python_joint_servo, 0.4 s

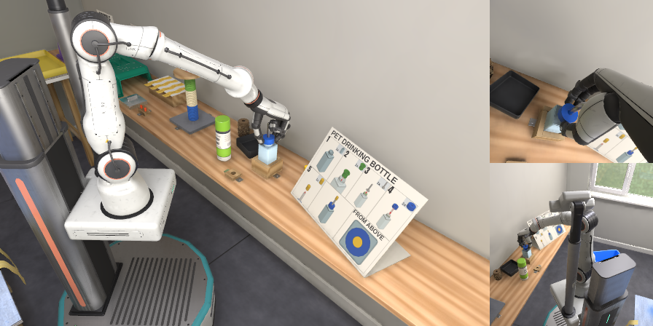R joints -23 -2 123 3 27 -20, 534 243 152, 0 0 -100, 88 48 0, 37, tips 21 37 176, 34 96 177, 9 94 177, -14 59 81, -31 58 73. Torso joints 361. Base. Camera 467 -821 838, -2 80 -60, 100 2 0
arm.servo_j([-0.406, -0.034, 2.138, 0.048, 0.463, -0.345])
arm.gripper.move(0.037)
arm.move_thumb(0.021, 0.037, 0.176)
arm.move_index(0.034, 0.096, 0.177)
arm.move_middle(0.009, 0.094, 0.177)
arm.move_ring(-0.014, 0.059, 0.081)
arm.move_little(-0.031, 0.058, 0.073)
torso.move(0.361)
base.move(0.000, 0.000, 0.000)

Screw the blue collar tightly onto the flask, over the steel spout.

arm.servo_j([-0.503, -0.043, 2.148, -0.516, 0.505, 0.439])
arm.gripper.move(0.023)
arm.move_thumb(0.023, 0.053, 0.171)
arm.move_index(0.033, 0.092, 0.176)
arm.move_middle(0.009, 0.086, 0.174)
arm.move_ring(-0.015, 0.061, 0.079)
arm.move_little(-0.031, 0.059, 0.072)
